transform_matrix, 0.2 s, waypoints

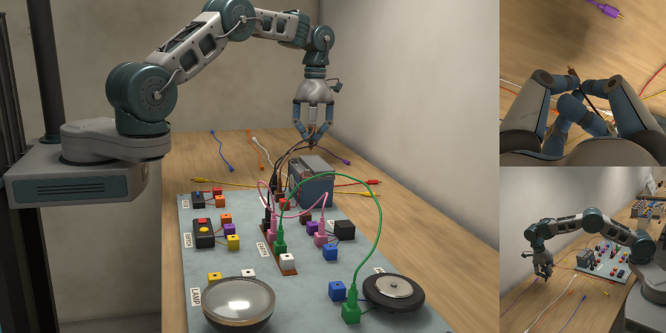R 620 111 938, -4 -9 -100, -30 -95 9, 0, tips 0 -20 158, 10 0 157, 0 -23 109, -10 0 157. Base. Camera 250 -1026 1247, 16 93 -32, 99 -17 1
matrix: 0.952 -0.303 -0.037 0.620 -0.305 -0.948 -0.088 0.111 -0.009 0.095 -0.995 0.938; gripper: 0.000; thumb: 0.000 -0.020 0.158; index: 0.010 0.000 0.157; middle: 0.000 -0.023 0.109; ring: -0.010 0.000 0.157
base: 0.000 0.000 0.000

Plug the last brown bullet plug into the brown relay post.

matrix: 0.996 -0.081 -0.025 0.611 -0.082 -0.995 -0.062 0.101 -0.020 0.064 -0.998 0.979; thumb: 0.000 -0.021 0.158; index: 0.008 0.000 0.156; middle: 0.000 -0.023 0.110; ring: -0.007 0.000 0.156
